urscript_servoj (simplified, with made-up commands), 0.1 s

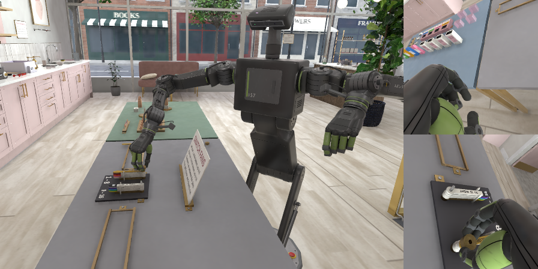R joints 61 64 -83 100 46 -44 47, 515 -316 64, 0 0 -100, 100 9 0, 16, tips 15 33 123, 24 63 125, 6 65 125, -10 41 57, -22 41 51. L joints 78 89 -70 119 80 -62 22, 429 371 266, 1 0 -100, -98 20 -1, 8, tips 17 -30 107, 18 -64 108, 7 -43 74, -10 -40 66, -22 -39 60. Torso joints 462. Base. Camera 1218 489 561, -77 -56 -32, -59 81 2
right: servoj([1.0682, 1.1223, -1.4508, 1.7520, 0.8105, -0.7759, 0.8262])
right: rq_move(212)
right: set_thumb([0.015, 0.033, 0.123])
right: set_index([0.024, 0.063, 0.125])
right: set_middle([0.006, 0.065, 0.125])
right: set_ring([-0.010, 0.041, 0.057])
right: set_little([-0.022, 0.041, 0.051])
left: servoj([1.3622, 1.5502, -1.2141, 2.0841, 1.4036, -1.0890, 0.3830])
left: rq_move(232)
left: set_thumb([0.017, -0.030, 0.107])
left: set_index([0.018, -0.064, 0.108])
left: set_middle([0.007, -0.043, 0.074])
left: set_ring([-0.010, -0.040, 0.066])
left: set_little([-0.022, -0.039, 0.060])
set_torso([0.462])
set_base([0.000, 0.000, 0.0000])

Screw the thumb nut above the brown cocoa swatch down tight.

right: servoj([1.0139, 1.0473, -1.3767, 1.8000, 0.5974, -1.0996, 1.2980])
right: rq_move(251)
right: set_thumb([0.017, 0.052, 0.116])
right: set_index([0.022, 0.053, 0.121])
right: set_middle([0.006, 0.054, 0.120])
right: set_ring([-0.010, 0.043, 0.056])
right: set_little([-0.021, 0.041, 0.051])
left: servoj([1.3625, 1.5507, -1.2140, 2.0851, 1.4032, -1.0891, 0.3837])
left: rq_move(233)
left: set_middle([0.007, -0.044, 0.073])
left: set_little([-0.021, -0.040, 0.059])
set_base([0.000, 0.000, -0.0002])
